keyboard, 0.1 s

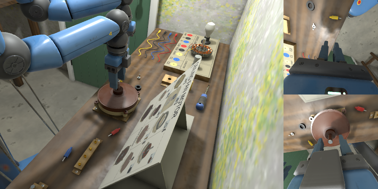R -56 467 613, 0 100 1, -37 1 -93, 52. L -51 453 844, 0 100 0, -98 0 21, 20. Base. Camera 1395, 5 65 76, 100 -8 0

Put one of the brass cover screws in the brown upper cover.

R> a2 r15 s8 e1 x32
